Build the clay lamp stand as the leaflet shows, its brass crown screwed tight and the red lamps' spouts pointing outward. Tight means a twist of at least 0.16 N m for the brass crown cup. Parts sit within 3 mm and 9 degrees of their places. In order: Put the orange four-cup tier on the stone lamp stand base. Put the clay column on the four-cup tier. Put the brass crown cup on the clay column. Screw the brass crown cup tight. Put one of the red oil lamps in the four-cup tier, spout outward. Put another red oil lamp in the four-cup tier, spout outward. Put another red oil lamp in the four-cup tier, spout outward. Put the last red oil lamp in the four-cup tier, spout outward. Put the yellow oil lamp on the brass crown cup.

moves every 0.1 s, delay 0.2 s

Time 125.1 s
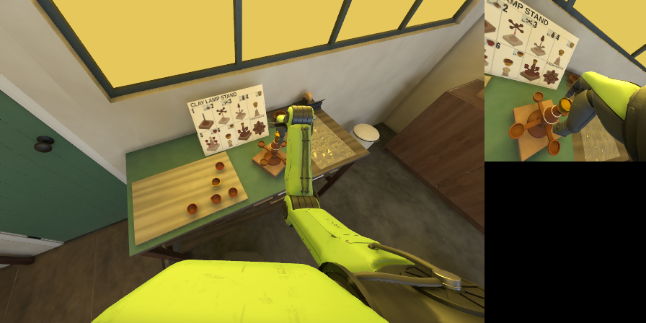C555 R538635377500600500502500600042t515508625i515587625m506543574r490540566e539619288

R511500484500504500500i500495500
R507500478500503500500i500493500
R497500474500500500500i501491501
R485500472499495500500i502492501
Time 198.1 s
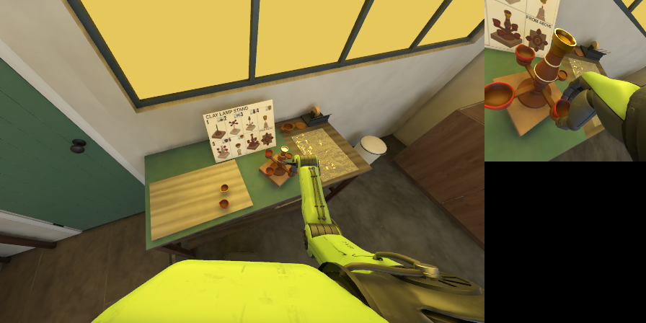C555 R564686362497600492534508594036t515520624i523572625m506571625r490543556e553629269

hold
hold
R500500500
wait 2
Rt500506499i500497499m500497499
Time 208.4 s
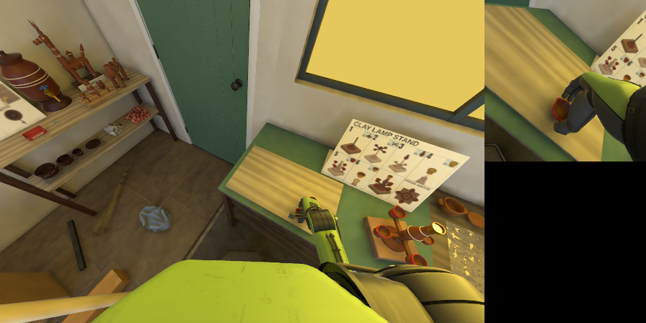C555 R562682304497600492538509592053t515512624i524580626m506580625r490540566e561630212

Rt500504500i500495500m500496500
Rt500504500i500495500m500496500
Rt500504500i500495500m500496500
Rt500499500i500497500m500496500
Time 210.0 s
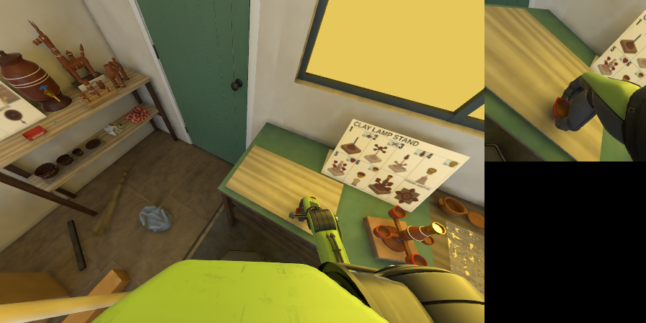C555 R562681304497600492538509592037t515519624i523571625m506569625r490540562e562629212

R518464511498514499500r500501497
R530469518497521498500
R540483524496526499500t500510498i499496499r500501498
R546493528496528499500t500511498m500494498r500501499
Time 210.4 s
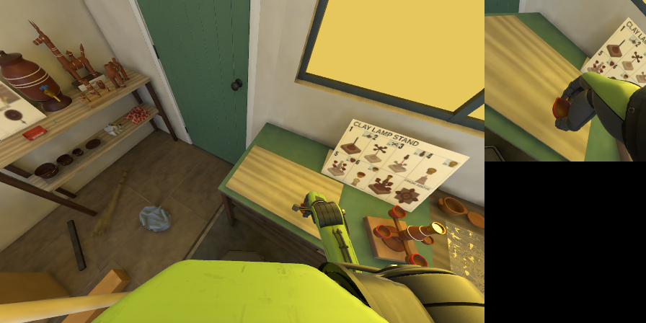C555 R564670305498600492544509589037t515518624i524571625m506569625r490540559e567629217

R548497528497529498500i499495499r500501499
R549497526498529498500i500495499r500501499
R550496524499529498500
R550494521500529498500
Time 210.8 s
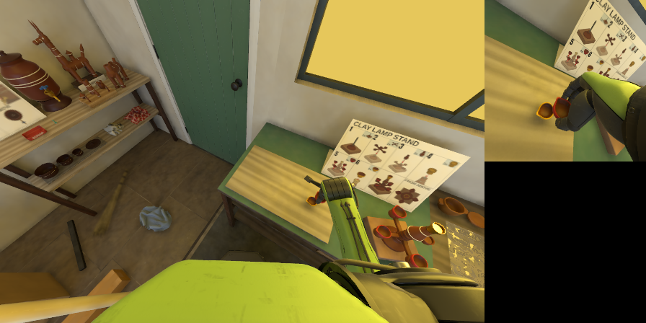C555 R582663316495599488577512562036t515519624i523571625m506569625r490542557e576628235

R550492518501529498500
R549490515501528498500
R548489512501528498500
R547488508501528498500
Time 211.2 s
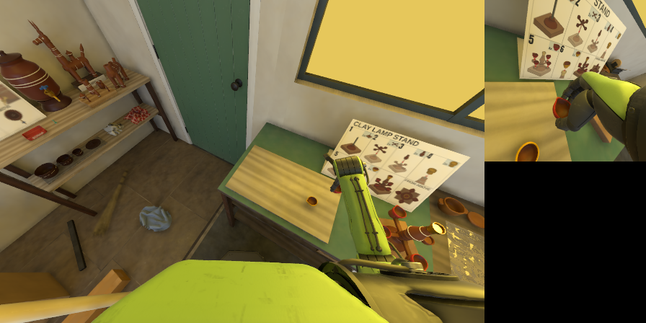C555 R603662326492599490596511524036t515519624i524571625m506569625r490543556e582623251

R545487505502528498500
R543486501502529498500
R540486498502529498500
R538485495502528498500
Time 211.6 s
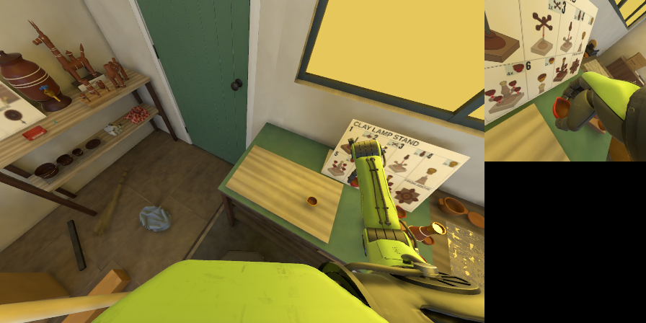C555 R622657330491599495598508483036t515519624i524571625m506569625r490543556e587615264

R535485493502528498500
R530487491501526499500
R523489490501522499500
R516491491500517499500
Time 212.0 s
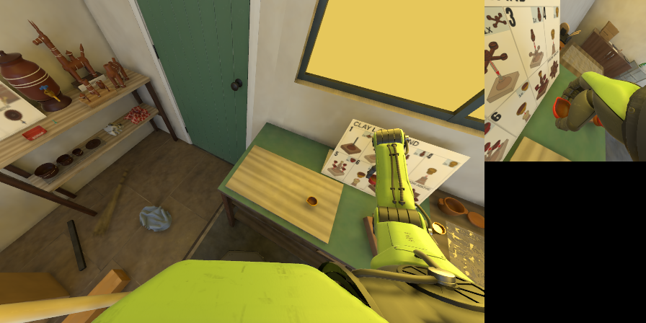C555 R639651329492600501583507445036t515519624i524571625m506569625r490543556e592605274

R510494493500512500500t501509499i499496499m500495498
R506496495500507500500t501507499i499497499
hold
R500500499500500499500m500496499
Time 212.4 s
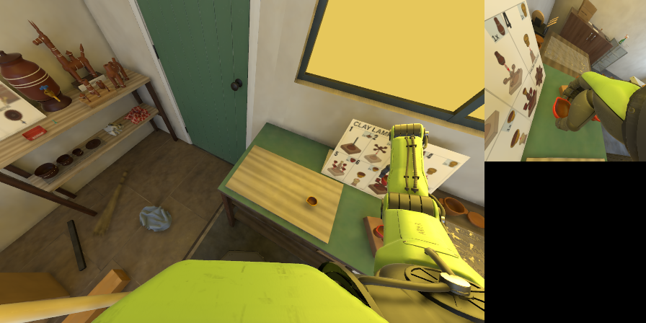C555 R646648326493600504565507425036t515519624i524571625m506569625r490543556e595598279

Ri500497500
hold
B500500496
R500500500 B500500484
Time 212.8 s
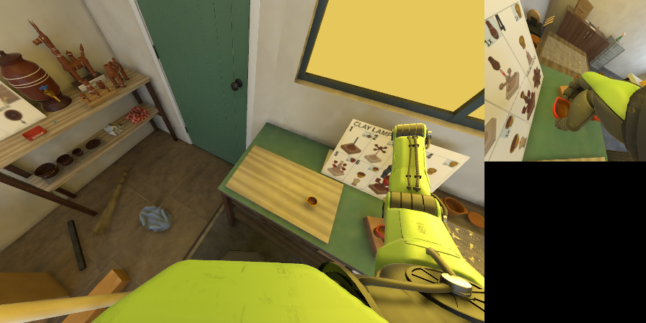C555 R647647325494600504564507423037t515518624i524571625m506569625r490543556e595598279

B500500465
R502499498 B500500448
B500500437
B500500434
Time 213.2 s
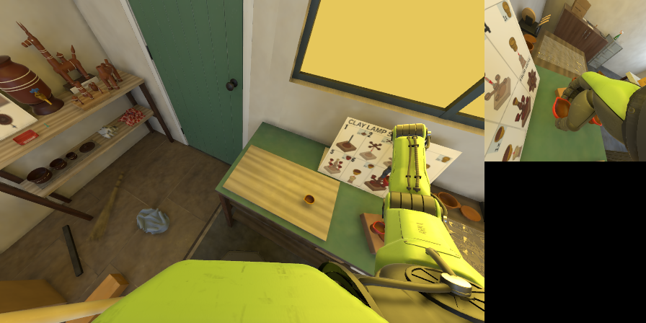C555 R647647325494600504564507423037t515519624i524571625m506569625r490543556e596598279

R500500500 B500500437
B500500445
B500500459
B500500477
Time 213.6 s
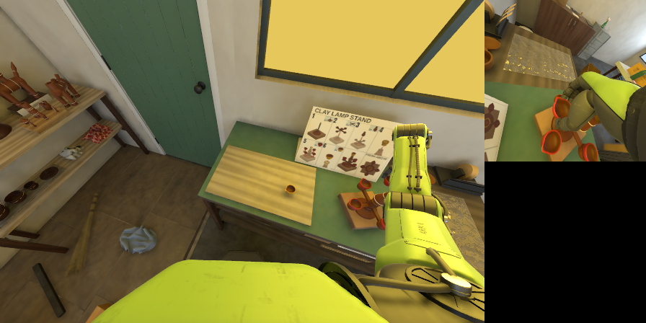C555 R647647325494600504564507423037t515519624i524571625m506569625r490543556e595598279

R498500501
R497499502
hold
hold
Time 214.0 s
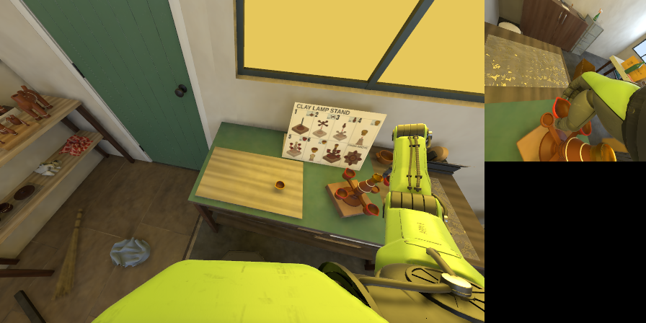C555 R647647326494600504564507423037t515519624i524571625m506569625r490543556e595598280

hold
hold
R500500500t499507499
hold
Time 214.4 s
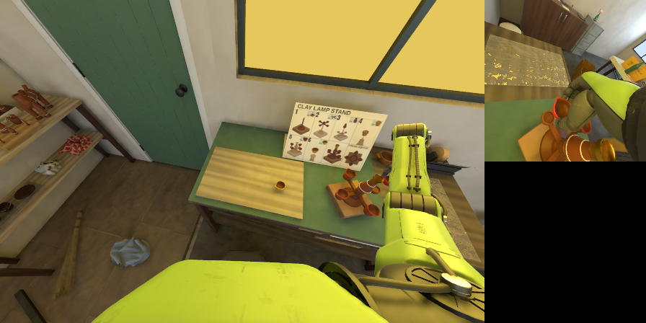C555 R647647326494600504564507423037t515519624i524571625m506569625r490543556e595598279

hold
hold
hold
hold
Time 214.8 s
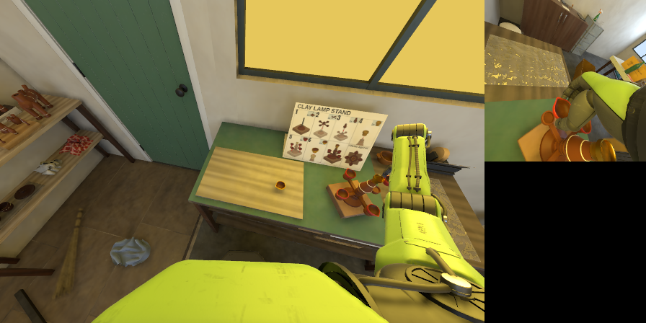C555 R647647325494600504564507423037t514519624i524571625m506570625r490543556e595598279

R499509501501499498500
R498518502503497496500
R497523501503496496500
R498523501503497497500
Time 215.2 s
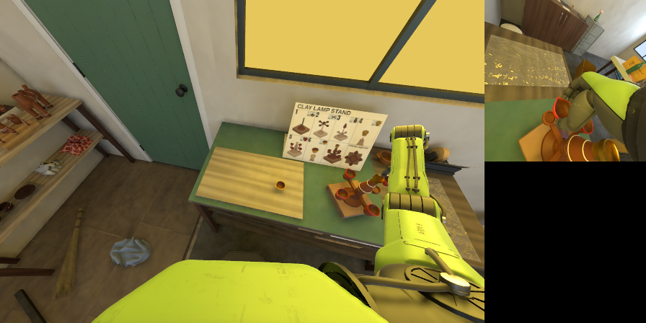C555 R647650326495600505565507424037t514519624i524571625m506570625r490543556e595599279

R499520501502498499500
R499514501
R500509500501499500500
R500506500
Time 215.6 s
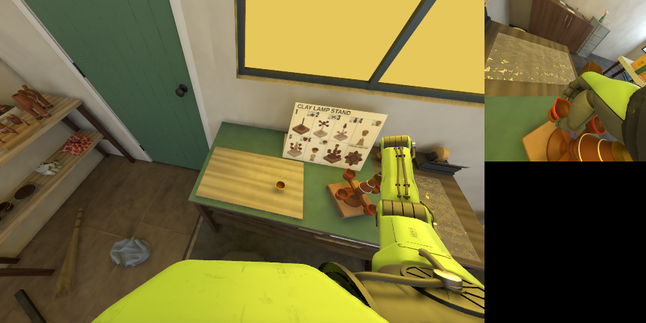C555 R646659326498600508568507427037t514519624i524571625m506570625r490543556e593603276

Rt501507499
R500500500
hold
hold
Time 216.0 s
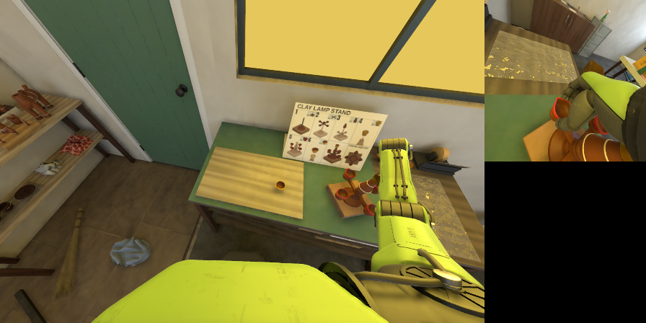C555 R646661326498600509569508428037t515519624i524571625m506570625r490543556e592604276

R500501499
R500502499
R500503498
R500503498
R500503499
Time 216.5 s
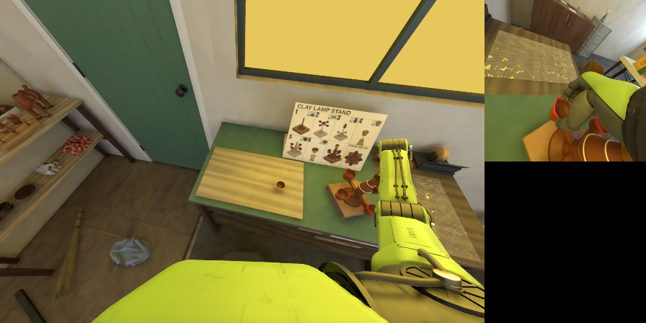C555 R647661326498600509569508428037t515519624i524571625m506570625r490543556e592604276

R499503500
R499502500
R500502500
hold
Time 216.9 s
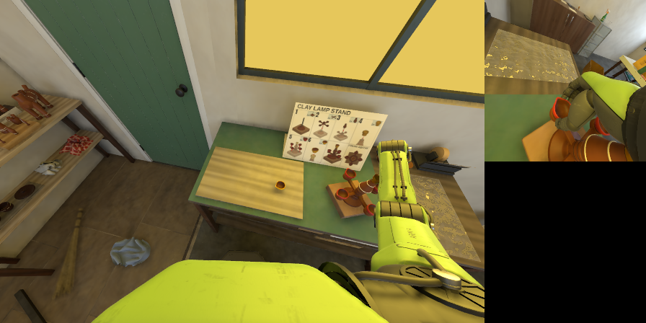C555 R647663326498600509569508428037t515519624i524571625m506570625r490543556e592604276

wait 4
R499499500
hold
R499500500
hold
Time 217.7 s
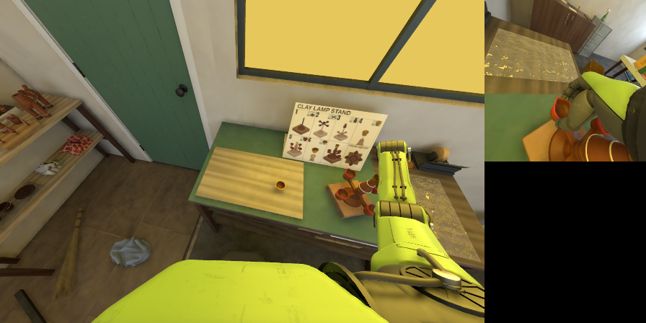C555 R647663326498600509569508428037t515519624i524571625m506570625r490543556e592604276

hold
Rt501505499m500497499
Rt500502500i500499500m500499500
Rt500499500i500501500m500501500
Rt500498500i500502500m500502500
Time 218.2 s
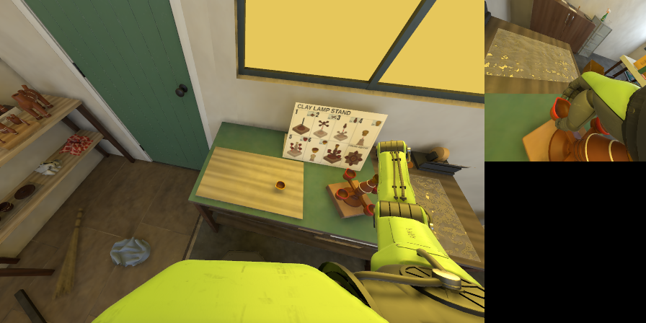C555 R646663326498600509569508428037t515518624i524571625m506570625r490543556e592604276

Rt500497500i500504500m500504500
Rt500496500i500505500m500504500
Rt500491500i500511500m500513500r500498504
Rt500494500m500511500r500499505
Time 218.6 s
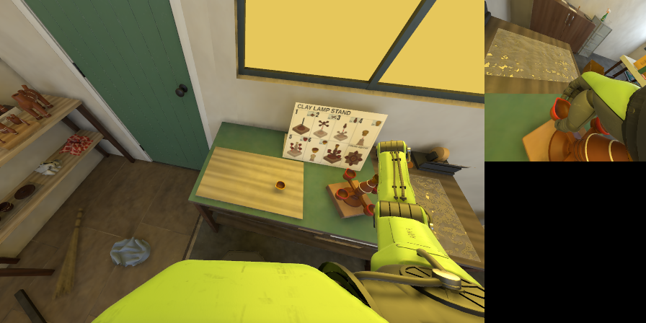C555 R646663326498600509569508428043t515515624i524574625m506573625r490543556e592604276

Rr500500506
Rr500499506
R500498500
R499492500r500499503
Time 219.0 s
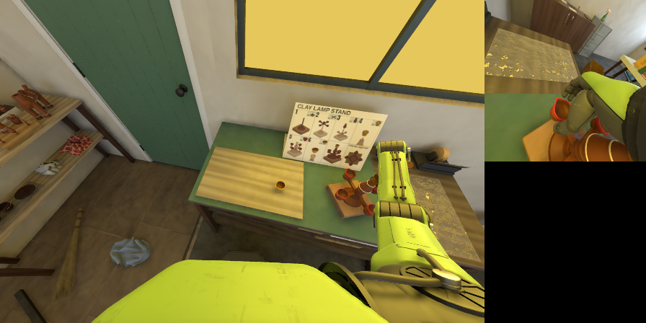C555 R646663326498600509569508428060t515509624i524584625m506584625r490542562e592604276

R499484500499500499500
R499472500498501499500
R499460501498501499500
R496449506501500497500
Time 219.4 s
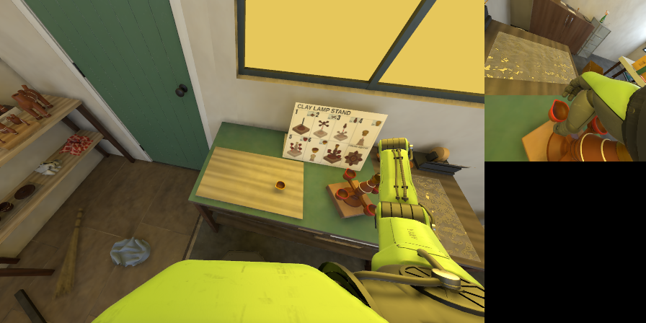C555 R646659326499600508569506428061t515509624i524584625m506584625r490540566e593604275

R492443511504497495500
R487445521510493492500
R479453530515489491500
R463472531517489493500
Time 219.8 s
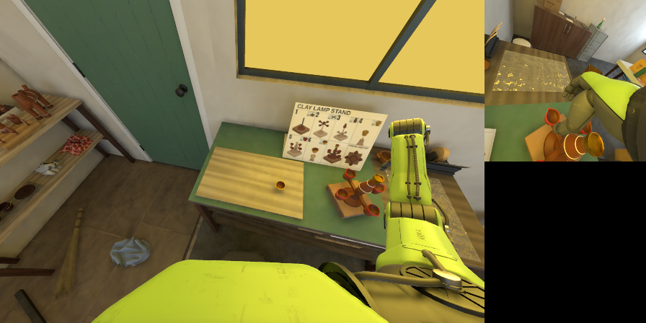C555 R644637329505599512571505429061t515509624i524584625m506584625r490540566e596601274

R449491527517491496500
R442512518514494501500
R441525510511497505500
R443534503507500508500
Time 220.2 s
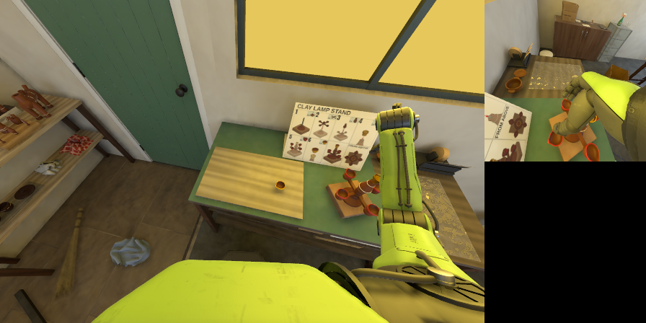C555 R628627342510593536580513442061t515509624i524584625m506584625r490540566e593606272

R445537498505502510500
R446539494504504510500
R447539490503505511500
R448539485501506511500
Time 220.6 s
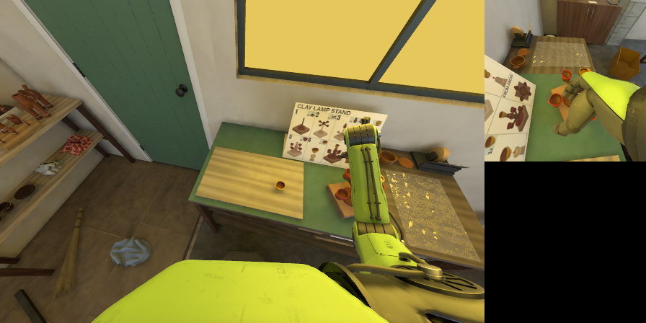C555 R605641343501589545578528444061t515509624i524584625m506584625r490540566e582617268

R449539482500506511500
R449538480499507512500
R450536479498508512500
R457530479497508510500
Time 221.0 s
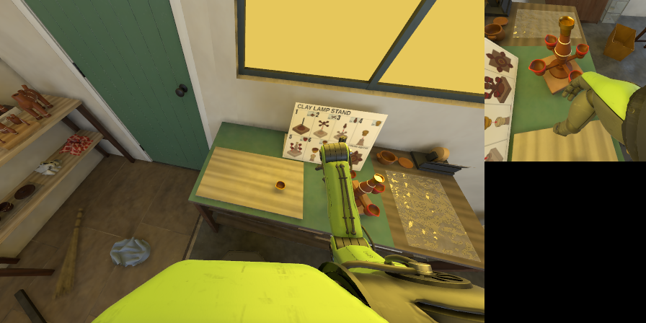C555 R583658336491587548567541438061t515509624i524584625m506584625r490540566e569627261

R464524481497507508500
R474517486498505506500
R482511491498503504500
R491505496499501502500
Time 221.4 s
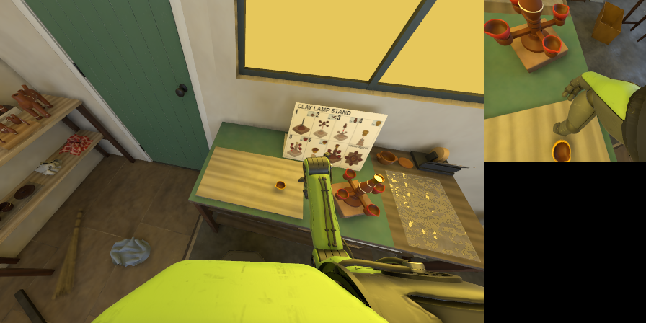C555 R566669328484587546553547430061t515509624i524584625m506584625r490540566e557633254

hold
R499500500
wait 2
R500495500e500495500
R500487500e500487500
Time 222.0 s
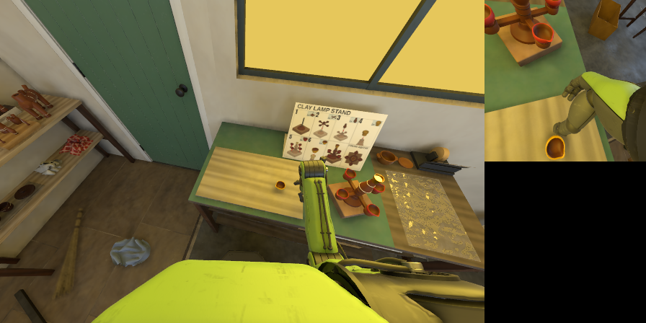C555 R562671326483587546551548428061t515509624i524584625m506584625r490540566e553634252

R500479500e500480501
R500475500e500478501
R500474500e501478501
R500479500e500479500
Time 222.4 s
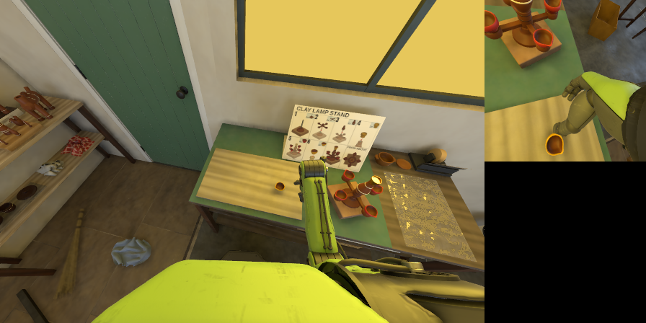C555 R562671326483587546551548428061t515509624i524584625m506584625r490540566e553634252

R500487500e499481499
hold
hold
hold
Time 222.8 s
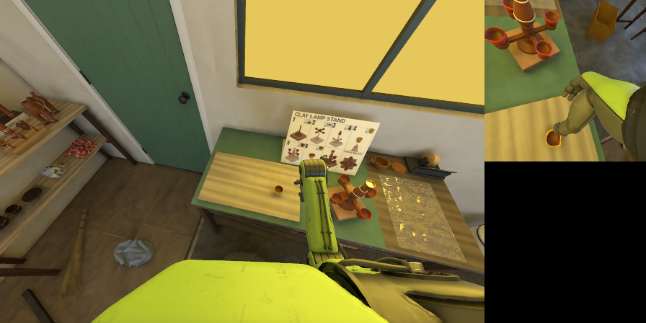C555 R562671326483587546551548428061t515509624i524584625m506584625r490540566e553634252

hold
R500499500
B500500503
B500500516
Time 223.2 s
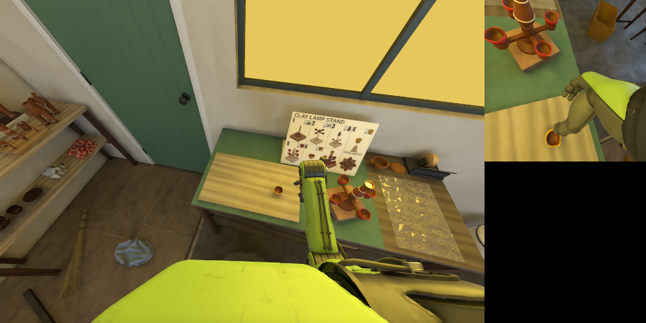C555 R562671326483587546551548428061t515509624i524584625m506584625r490540566e553634252

B500500535
R499500501 B500500550
B500500555
R499499501500500500500 B500500550
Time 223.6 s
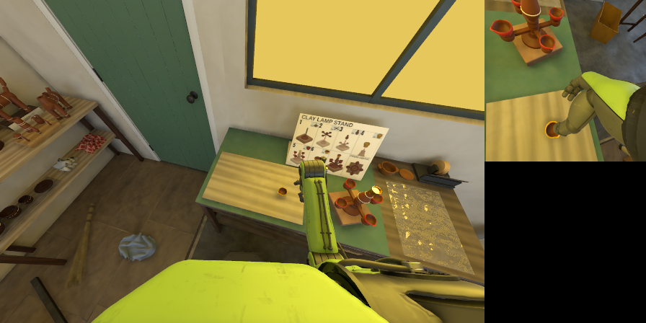C555 R562671326483587546551548428061t515509624i524584625m506584625r490540566e553634251

B500500535
hold
R501500499
hold
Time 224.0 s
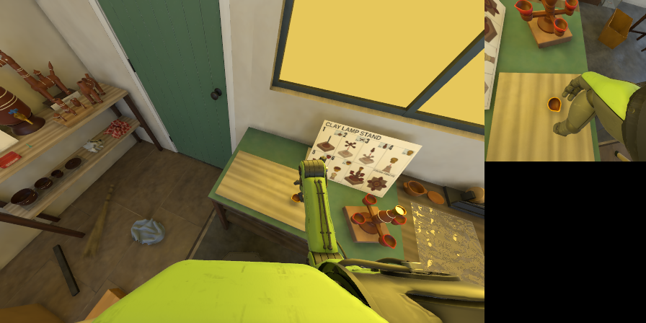C555 R562671326483587546551548428061t515509624i524584625m506584625r490540566e554634251

hold
hold
hold
hold
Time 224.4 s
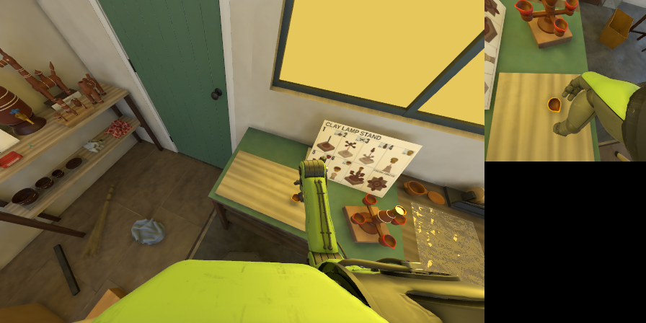C555 R562671326483587546551548428061t515509624i524584625m506584625r490540566e553634252

hold
hold
R498498493502503500500
R496498487503506500500
R497507488500511500500
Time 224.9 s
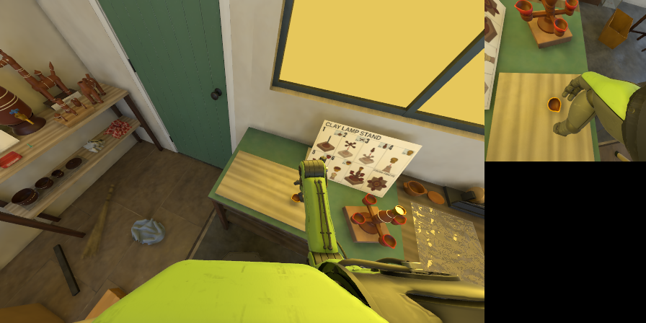C555 R562671326483587546551548428061t515509624i524584625m506584625r490540566e553634252

R501518494495516501500
R505529505488519501500
R507536514483519500500
R506534516481517500500
